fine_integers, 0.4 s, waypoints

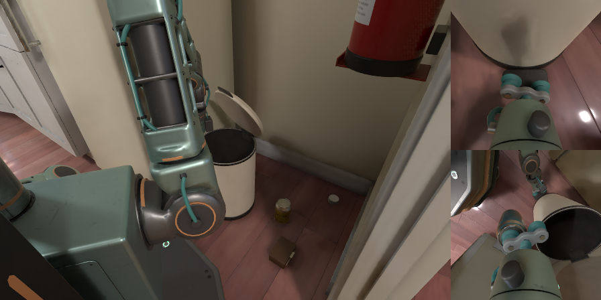R 373 -289 396, -7 1 -100, 99 8 -7, 0. L 431 -271 17, 20 -69 -69, -98 -20 -8, 40. Camera -238 -254 869, 77 -14 -62, -23 -97 -5
37275,-28856,39608,-20909,-22698,650,0,43103,-27101,1667,19501,-16408,8976,4000

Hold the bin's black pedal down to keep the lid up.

40412,-29111,42098,-20768,-22936,822,0,43093,-26961,757,19580,-16259,8933,4000
